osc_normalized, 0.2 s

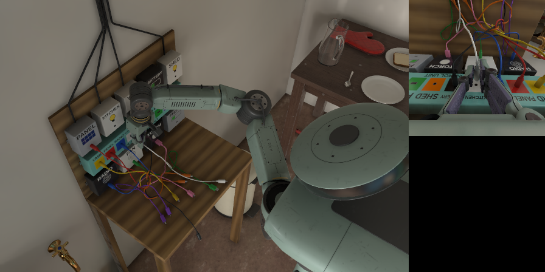R 782 16 201, 19 0 -98, -2 100 -1, 11. Base. Camera 81 568 1250, 39 -51 -77, -80 -60 0

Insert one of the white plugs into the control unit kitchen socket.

[0.018, -0.002, 0.006, 0.000, 0.000, 0.000, 1.00, 0.000, 0.000, 0.000]
